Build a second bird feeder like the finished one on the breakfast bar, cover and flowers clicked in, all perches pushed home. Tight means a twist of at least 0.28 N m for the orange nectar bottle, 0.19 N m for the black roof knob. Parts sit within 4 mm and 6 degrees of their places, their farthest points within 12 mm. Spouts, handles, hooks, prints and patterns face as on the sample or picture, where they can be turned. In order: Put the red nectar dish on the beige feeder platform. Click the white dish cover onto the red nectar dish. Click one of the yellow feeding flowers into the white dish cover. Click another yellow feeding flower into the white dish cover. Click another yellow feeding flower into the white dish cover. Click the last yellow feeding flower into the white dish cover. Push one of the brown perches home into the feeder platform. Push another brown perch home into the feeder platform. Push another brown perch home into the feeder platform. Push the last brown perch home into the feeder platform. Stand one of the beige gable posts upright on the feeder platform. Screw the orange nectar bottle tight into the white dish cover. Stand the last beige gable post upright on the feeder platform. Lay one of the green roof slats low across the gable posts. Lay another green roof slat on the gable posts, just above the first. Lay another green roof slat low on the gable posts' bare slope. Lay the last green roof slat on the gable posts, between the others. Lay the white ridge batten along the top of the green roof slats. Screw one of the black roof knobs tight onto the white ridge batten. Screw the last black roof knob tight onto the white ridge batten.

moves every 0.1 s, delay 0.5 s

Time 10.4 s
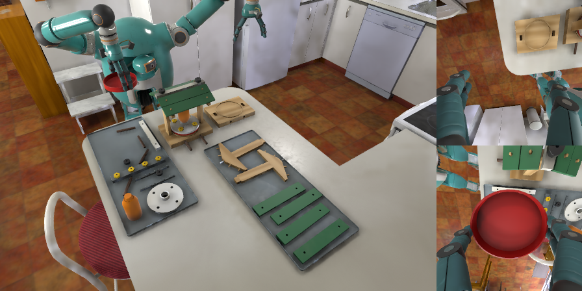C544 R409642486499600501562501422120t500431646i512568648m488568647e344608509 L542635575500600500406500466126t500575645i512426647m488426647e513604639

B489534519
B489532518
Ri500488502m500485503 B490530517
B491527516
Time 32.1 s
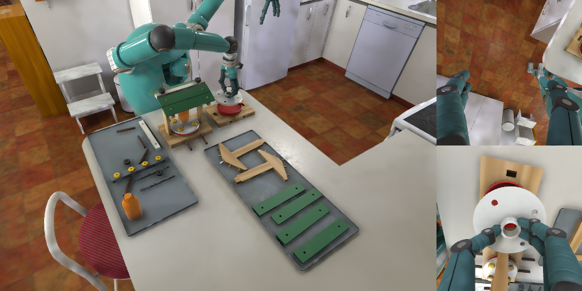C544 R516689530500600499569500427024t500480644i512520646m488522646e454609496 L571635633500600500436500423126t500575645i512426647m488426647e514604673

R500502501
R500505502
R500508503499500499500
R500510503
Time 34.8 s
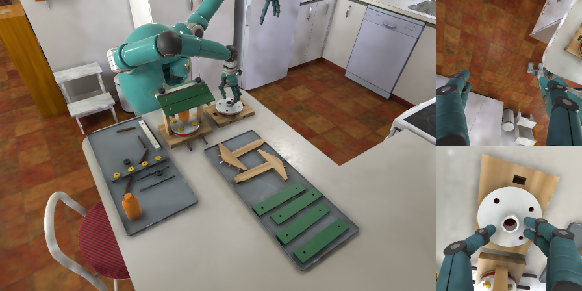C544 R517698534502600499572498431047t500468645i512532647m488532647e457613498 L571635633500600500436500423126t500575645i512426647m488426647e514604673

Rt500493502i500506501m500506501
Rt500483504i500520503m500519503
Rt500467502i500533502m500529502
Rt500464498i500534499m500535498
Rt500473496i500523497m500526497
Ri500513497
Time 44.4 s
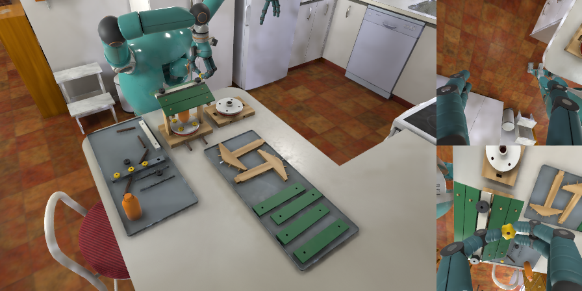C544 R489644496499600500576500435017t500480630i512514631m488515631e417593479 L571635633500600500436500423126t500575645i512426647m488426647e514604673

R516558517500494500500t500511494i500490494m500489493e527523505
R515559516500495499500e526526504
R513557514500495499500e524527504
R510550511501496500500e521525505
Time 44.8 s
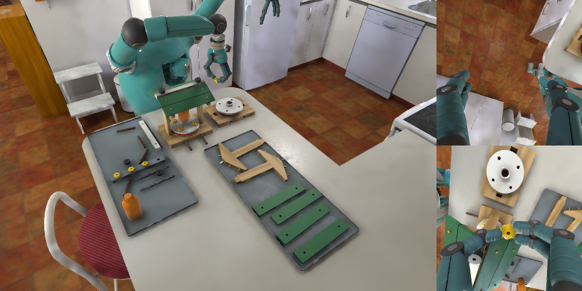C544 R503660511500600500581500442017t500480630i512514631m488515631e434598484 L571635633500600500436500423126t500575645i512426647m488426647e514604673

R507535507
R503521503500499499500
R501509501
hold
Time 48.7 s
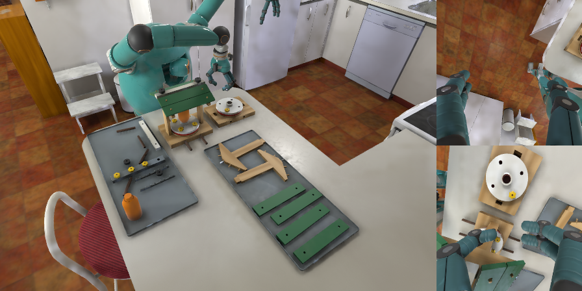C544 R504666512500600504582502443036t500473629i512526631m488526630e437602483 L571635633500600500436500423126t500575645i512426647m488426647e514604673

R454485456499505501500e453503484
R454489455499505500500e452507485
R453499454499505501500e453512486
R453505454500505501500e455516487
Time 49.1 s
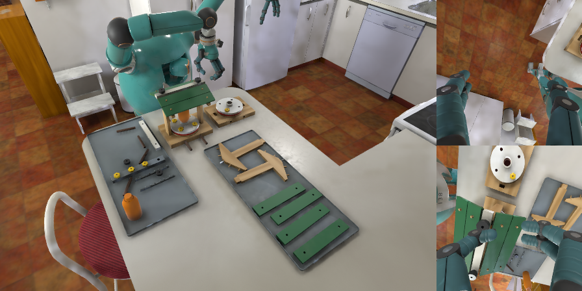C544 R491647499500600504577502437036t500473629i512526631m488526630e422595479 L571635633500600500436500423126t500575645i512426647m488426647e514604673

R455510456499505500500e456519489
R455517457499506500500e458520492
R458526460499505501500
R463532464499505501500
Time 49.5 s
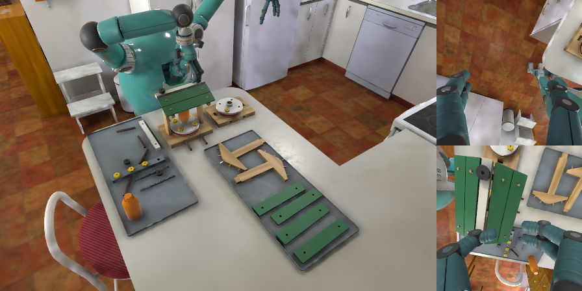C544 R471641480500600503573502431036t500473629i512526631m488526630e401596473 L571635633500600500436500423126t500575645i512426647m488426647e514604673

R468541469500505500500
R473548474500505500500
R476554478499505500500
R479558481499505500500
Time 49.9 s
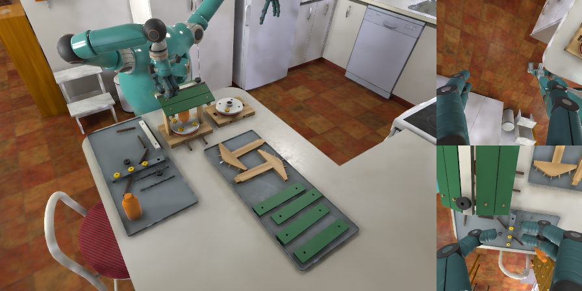C544 R451647461500600502567502425036t500473629i512526631m488526630e381604468 L571635633500600500436500423126t500575645i512426647m488426647e514604673

R482561483499505500500
R484561484499505500500
R485560486500505500500
R487555488500505500500e498506499
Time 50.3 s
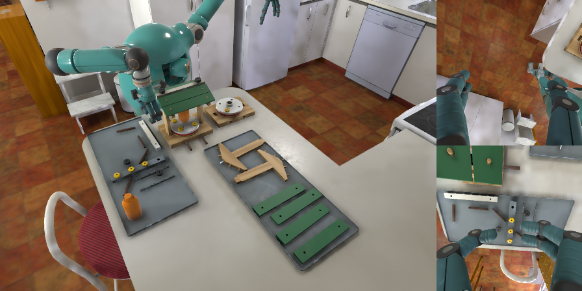C544 R438665448500600502561501421036t500473629i512526631m488526630e368615466 L571635633500600500436500423126t500575645i512426647m488426647e514604673

R492540492
R496524496499501499500
R498511499
R499503500
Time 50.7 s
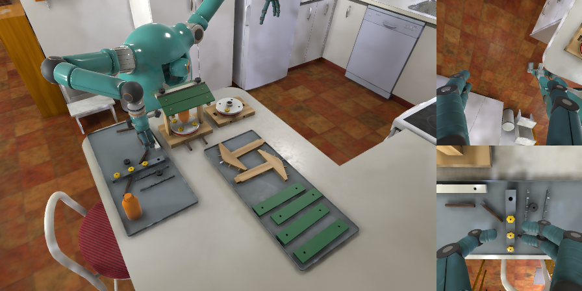C544 R430691441499600501555501416036t500473629i512526631m488526630e361622466 L571635633500600500436500423126t500575645i512426647m488426647e514604673

hold
hold
R500505500
R500511500500501500500
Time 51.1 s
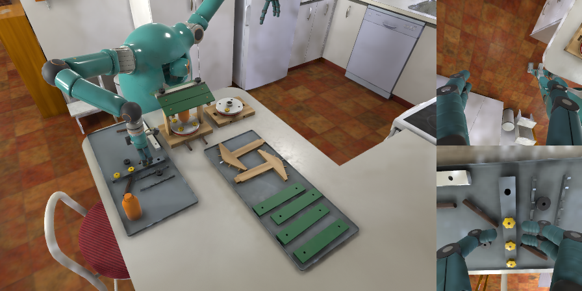C544 R426707438500600500552500414036t500473629i512526631m488526630e361625465 L571635633500600500436500423126t500575645i512426647m488426647e514604673

R500516500
R500518500
R500514501
R500508500
R500503500
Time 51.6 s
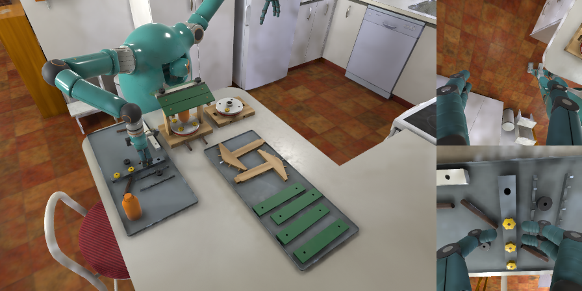C544 R427708438500600500551500414036t500473629i512526631m488526630e361625465 L571635633500600500436500423126t500575645i512426647m488426647e514604673

hold
hold
R500500500t500509500i500491500m500492500
Rt500512500i500488500m500488500
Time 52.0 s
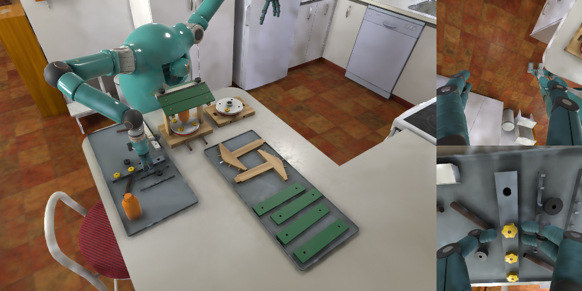C544 R427714438500600500551500414036t500473629i512526631m488526630e363626464 L571635633500600500436500423126t500575645i512426647m488426647e514604673

Rt500511500i500488500m500488500
Rt500507500i500495500m500495500
Rt500495499i500499499m500500499
Rt500500497i500495497m500496497
Rt500506494i500491494m500491495
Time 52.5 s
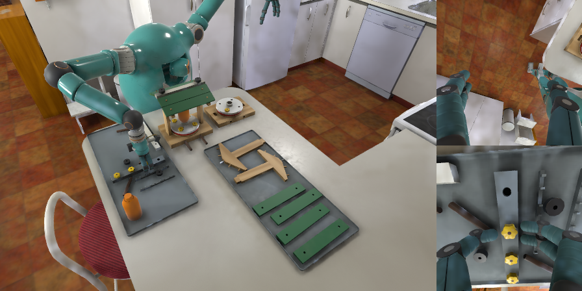C544 R427715438500600500551500414029t500477629i512522631m488523631e363626463 L571635633500600500436500423126t500575645i512426647m488426647e514604673

Rt500511493i500490495m500489495
Rt500509495i500493496m500492496
Rt500511495i500490496m500490496
Rm500489496
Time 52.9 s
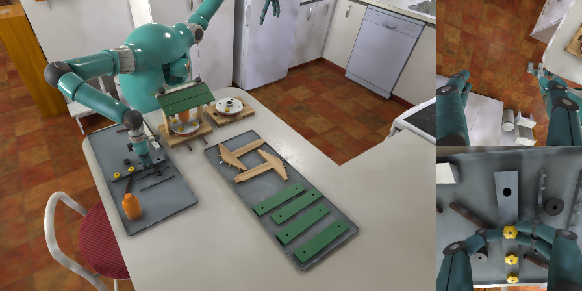C544 R427715438500600500551500414020t500480630i512517631m488517631e363626463 L571635633500600500436500423126t500575645i512426647m488426647e514604673

Rt500511495i500489495m500489495
Rm500488494
R500496500t500512494i500488494
R501489501
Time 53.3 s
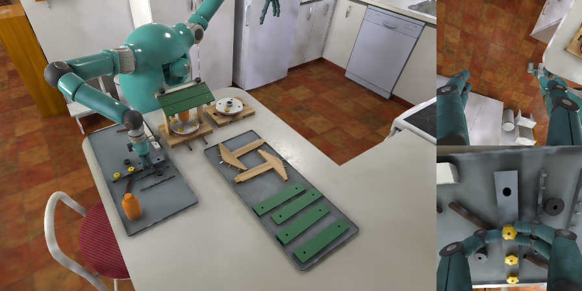C544 R426715438500600500551500414018t500481628i512515630m488515630e363626463 L571635633500600500436500423126t500575645i512426647m488426647e514604673

R503476503500501500500t500513494
R507461506500502500500m500487493
R512449510500503500500
R516442514500504501500
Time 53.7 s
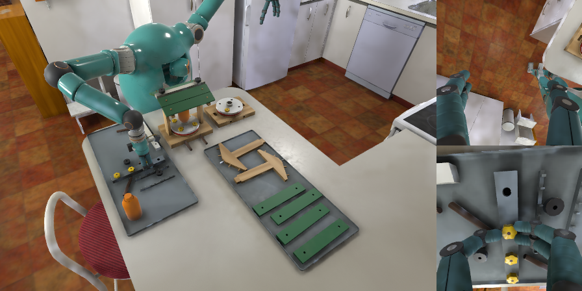C544 R427715438500600500551500414017t500481629i512515631m488515631e363626463 L571635633500600500436500423126t500575645i512426647m488426647e514604673

R519440516500505501500e509484502
R521440518500506500500
R523442520500506500500
R525447523501506501500
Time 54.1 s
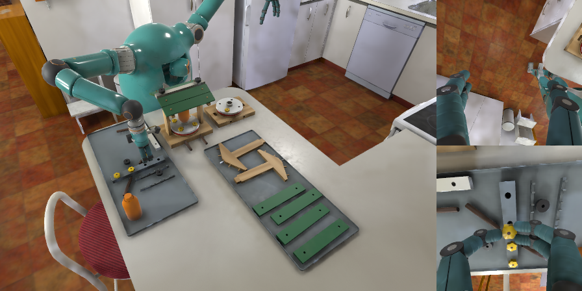C544 R429702440500600500549500413017t500481629i512515631m488515631e361625465 L571635633500600500436500423126t500575645i512426647m488426647e514604673

R530453526500506501500
R535459531500505500500e533474503
R540467535500505500500e537473505
R544475540500506500500e542474507
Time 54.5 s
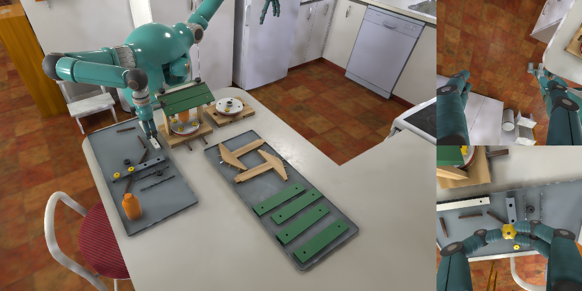C544 R437676447500600500542500409017t500481629i512515631m488515631e364619466 L571635633500600500436500423126t500575645i512426647m488426647e514604673

R547483542500506500500e546478508
R549489543500505500500e548480511
R550493545501505499500e550481515
R549498545501506499500e550484518
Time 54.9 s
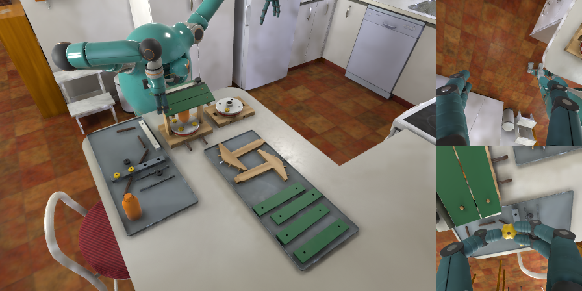C544 R451657459500600500535500406017t500481629i512515631m488515631e375610466 L571635633500600500436500423126t500575645i512426647m488426647e514604672

R549502545500506499500e551487521
R550506545500505500500e553493523
R549511544500505500500t500512494m500487492e552497525
R548518542500505499500e551503526
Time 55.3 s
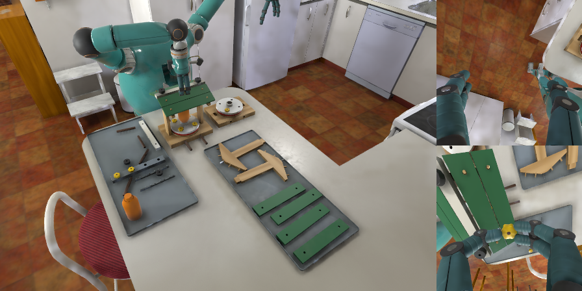C544 R471650478499600500527500404017t500481629i512515631m488515631e395600470 L571635633500600500436500423126t500575645i512426647m488426647e514605673

R546521541500505499500e546506527
R541530538500506500500e545512526
R537537534500506499500e540516523
R533544529500505499500e535520520
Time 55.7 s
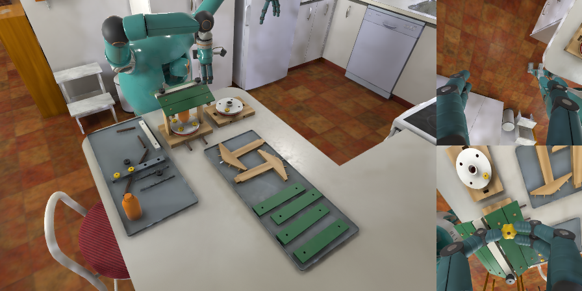C544 R493651497499600500519500402017t500481629i512515631m488515631e418594479 L571635633500600500436500423126t500575645i512426647m488426647e514604673

R529551525501505499500e534525517
R526556524501505499500e531528516
R522558521500505499500
R520554518499504499500
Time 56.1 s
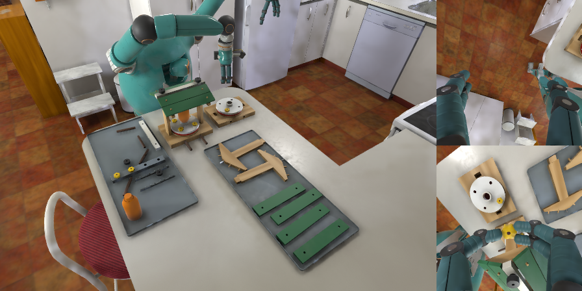C544 R512662514499600500511500401017t500481629i512515631m488515631e440597491 L571635633500600500436500423126t500575645i512426647m488426647e514605673

R514545513500503499500
R508530507500502499500
R503515503
hold
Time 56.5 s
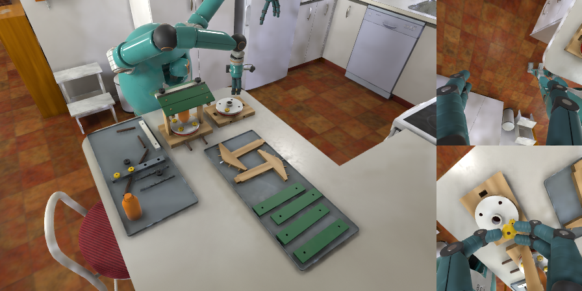C544 R524684525499600501503501400017t500481629i512515631m488515631e455608499 L571635633500600500436500423126t500575645i512426647m488426647e514604672

hold
hold
R500502500502500500500
R500505500
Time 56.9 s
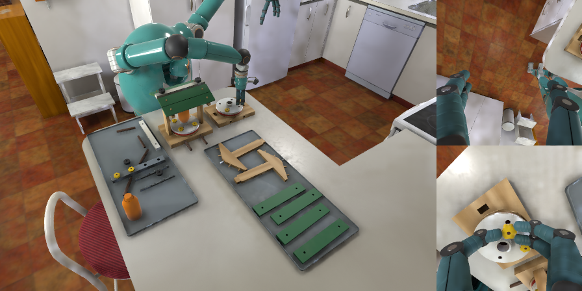C544 R530701530500600500498500400017t500481629i512515631m488515631e463619504 L571635633500600500436500423126t500575645i512426647m488426647e514604673

R500507499503500500500t500511495i500488493m500487491
R500509500
R500510500
R499510500501500500500
R499511500
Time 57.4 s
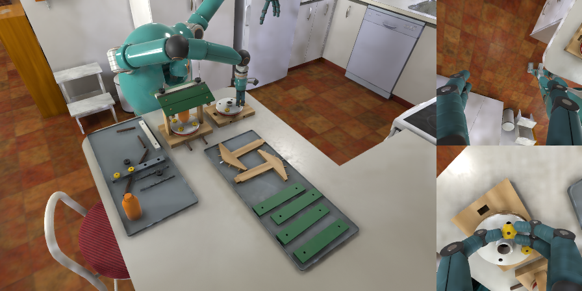C544 R530702530500600501499501400017t500481629i512515631m488515631e464620504 L571635633500600500436500423126t500575645i512426647m488426647e514604673

R500512500
R500512501
R500510501
hold
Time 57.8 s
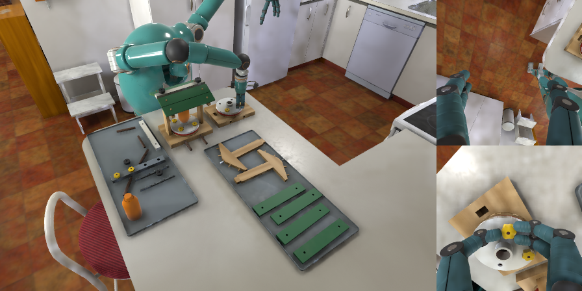C544 R530705530500600503499503400017t500480629i512514631m488515630e464622502 L571635633500600500436500423126t500575645i512426647m488426647e514604673

Rt500514493m500488495
hold
hold
R499507501t500507497i500494498m500494498
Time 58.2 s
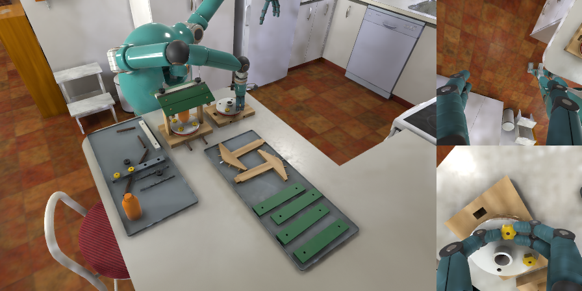C544 R530708530501600504498504400018t500480629i512514630m488514630e464624502 L571635633500600500436500423126t500575645i512426647m488426647e514604673

R499504501t500499500i500499500m500499500
R500501500t500498500i500501500m500501500
R500499500t500497500i500503500m500503500
Rt500496501i500505500m500505500
R500498500t500492502i500511501m500510501
R499493500500501500500t500495501
R499484498500502500500t500498500m500507501e496487502
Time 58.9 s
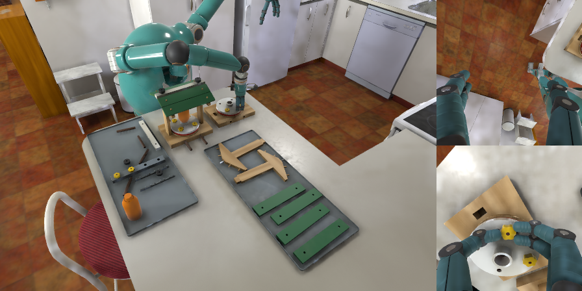C544 R530708530501600504498504400018t500479628i512514630m488514629e464624502 L571635633500600500436500423126t500575645i512426647m488426647e514604672

R495470493499506500500
R491458486499511500500t500501500
R486451479500517501500i500501500
R482448474500521501500
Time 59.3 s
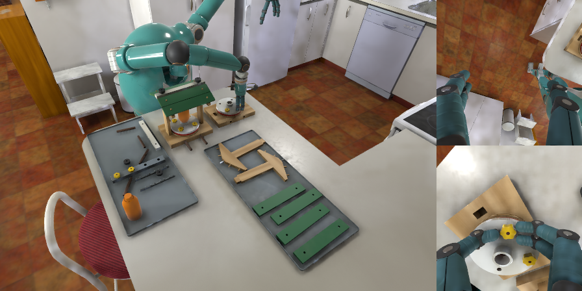C544 R529707530500600504498504400027t500475629i512519630m488519629e464624502 L571635633500600500436500423126t500575645i512426647m488426647e514604673

R479448472500522501500
R477450469500523501500e468469488
R473456465500523502500e466473487
R469462462500523502500e462476485
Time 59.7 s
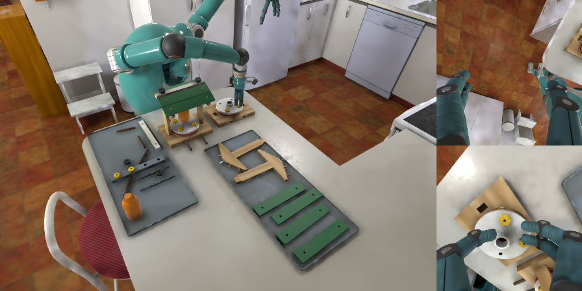C544 R527695527501600503490503401036t500473629i512525631m488526630e460615501 L571635633500600500436500423126t500575645i512426647m488426647e514604673

R465470458500523501500
R462474455499524501500
R460480453499524502500
R458484453500524501500e458492483
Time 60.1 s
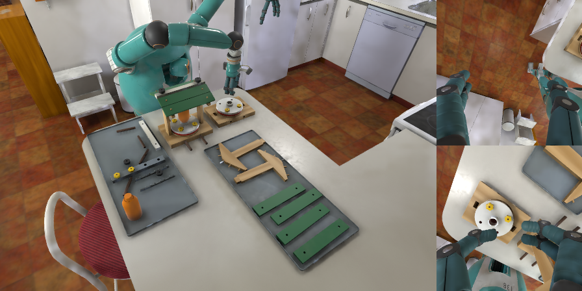C544 R519673515501600503458504409036t500473629i512526631m488526630e447601494 L571635633500600500436500423126t500575645i512426647m488426647e514604673

R458488453500523501500e458495485
R457491452500523501500e457503481
R457493451499523501500e458509479
R458494450499523501500e461512481
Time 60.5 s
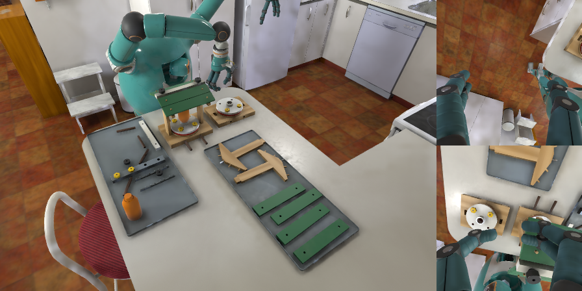C544 R504659498501600503430503429036t500473629i512526631m488526630e430593487 L571635633500600500436500423126t500575645i512426647m488426647e514604673

R459497449499523501500e465515483
R460500448500524502500
R461498448499523501500
R461498448499523501500e475515490
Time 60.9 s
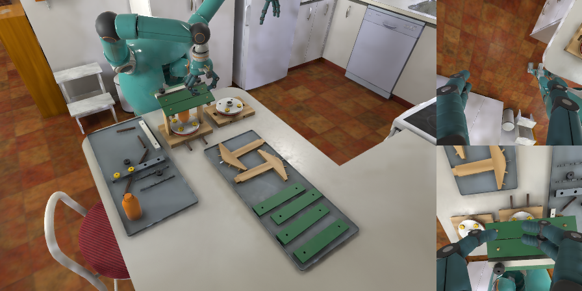C544 R485653477501600503409502458036t500473629i512526631m488526630e411591479 L571635633500600500436500423126t500575645i512426647m488426647e514605673

R461502447499523501500
R461504448499523501500
R460508449499524501500
R461511450499524500500
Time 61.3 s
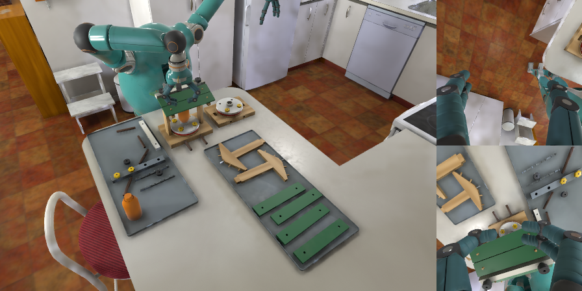C544 R467652456500600503400501492036t500473629i512526631m488526630e395598471 L571635633500600500436500423126t500575645i512426647m488426647e514605673

R461517453499523500500
R462523456499523501500
R463531460499523501500
R466537464499523500500e492521491
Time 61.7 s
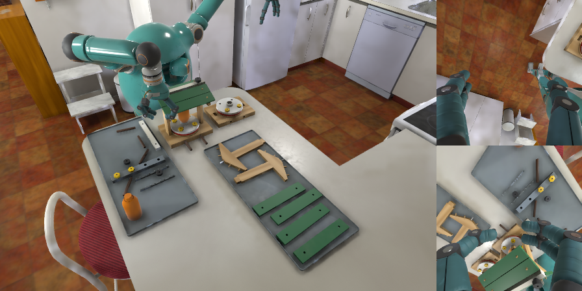C544 R450652433500600502403500526036t500473629i512526631m488526630e385604468 L571635633500600500436500423126t500575645i512426647m488426647e514604673

R468542468499522500500e492523491
R470543472499521500500
R479533480499515500500
R487521488500509500500
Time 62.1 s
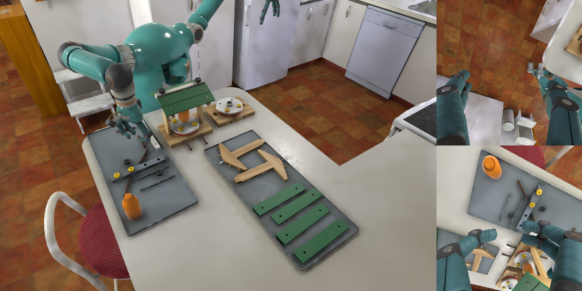C544 R433659413500600501419499558036t500473629i512526631m488526630e381610465 L571635633500600500436500423126t500575645i512426647m488426647e514604673

R495510495500504500500
hold
hold
hold
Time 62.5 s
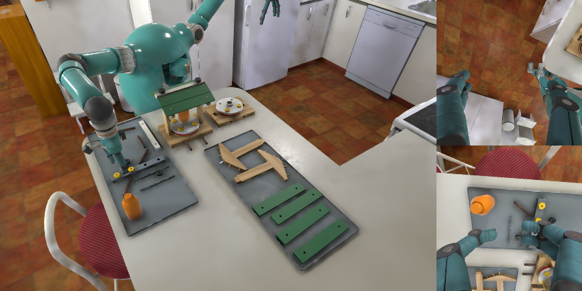C544 R418677399500600501442499581036t500473629i512526631m488526630e378619461 L571635633500600500436500423126t500575645i512426647m488426647e514604673

B496502500
B485506500
B471512500
R498497505499500500500 B458518500
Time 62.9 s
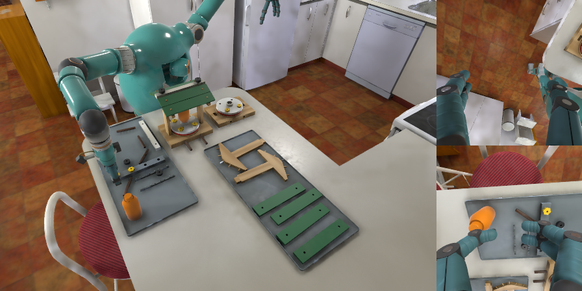C544 R415682396500600501449499586036t500473629i512526631m488526630e378621460 L571635633500600500436500423126t500575645i512426647m488426647e514604673

B452520501
B452520501
B460517500
B474511500
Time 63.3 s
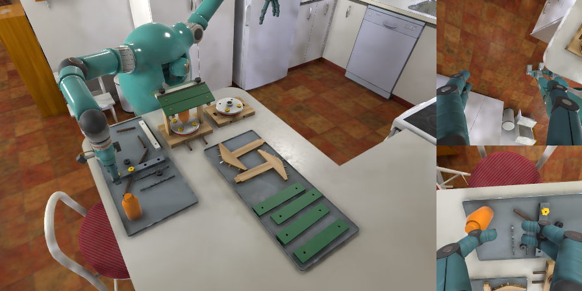C544 R414683398500600501449499586036t500473629i512526631m488526630e377621463 L570635635500600501436501423126t500575645i512426647m488426647e513604675

B490504500
hold
hold
hold
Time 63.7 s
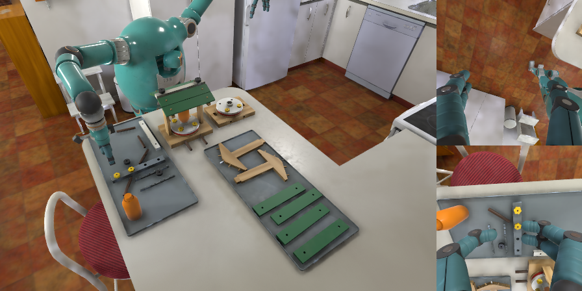C544 R403682419500600500449500586036t500473629i512526631m488526630e368621481 L558635657500600500436500423126t500575645i512426647m488426647e503604693

hold
hold
hold
hold
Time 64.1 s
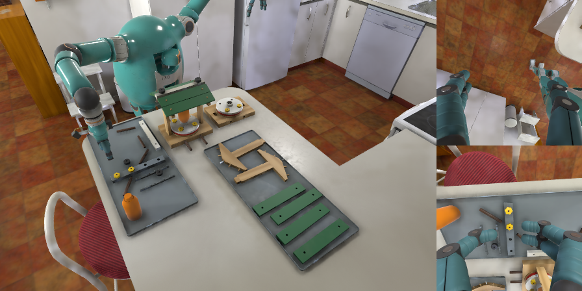C544 R401683423500600500449500586036t500473629i512526631m488526630e364621488 L557635660500600500436500423126t500575645i512426647m488426647e499604700

hold
hold
R500504501
R500511500
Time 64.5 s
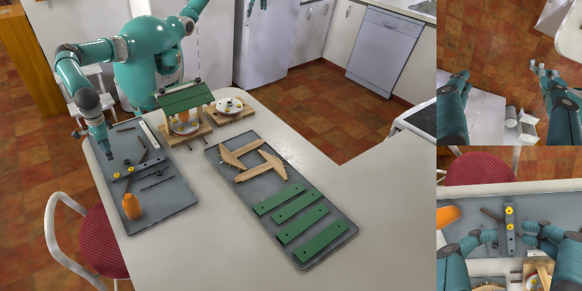C544 R401682423500600500449500586036t500473629i512526631m488526630e364621487 L556635660500600500436500423126t500575645i512426647m488426647e500604700

R499526500
R499539501
R499546502
R500544501
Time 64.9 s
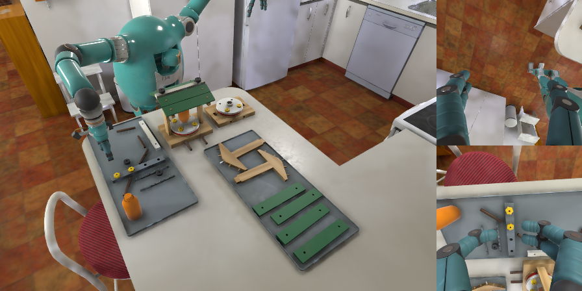C544 R401682423500600500449500586036t500473629i512526631m488526630e364621487 L556635660500600500436500423126t500575645i512426647m488426647e500604700

R500531501
R500517501
R500507500
hold
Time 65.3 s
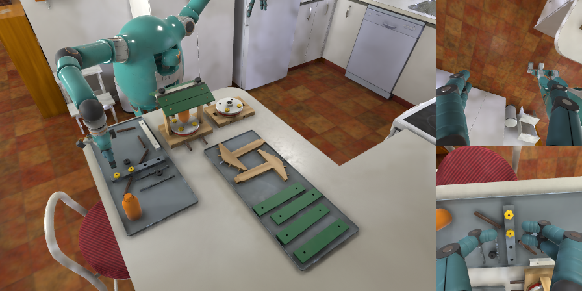C544 R401695423500600500449500586036t500473629i512526631m488526630e363624486 L557635660500600500436500423126t500575645i512426647m488426647e500604700

hold
hold
hold
R500504500
